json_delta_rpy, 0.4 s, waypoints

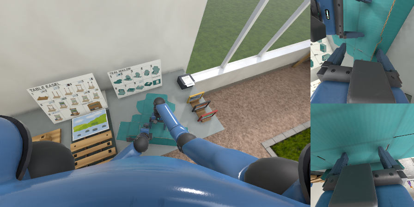R 393 6 19, -44 1 -90, -2 -100 0, 94. L 332 79 93, 55 -1 -84, -84 1 -55, 94. Base. Camera 93 4 887, 51 3 -86, 7 -100 0

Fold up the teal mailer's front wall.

{"right": {"position": {"x": -5.1, "y": -1.7, "z": -13.1}, "rotation": {"roll": 0.1, "pitch": 0.6, "yaw": 0.7}}, "left": {"position": {"x": 27.7, "y": 18.1, "z": -24.8}, "rotation": {"roll": 0.0, "pitch": 0.7, "yaw": 0.0}}, "base": {"forward": -0.3, "left": 0.0, "turn_left": 0.0}}
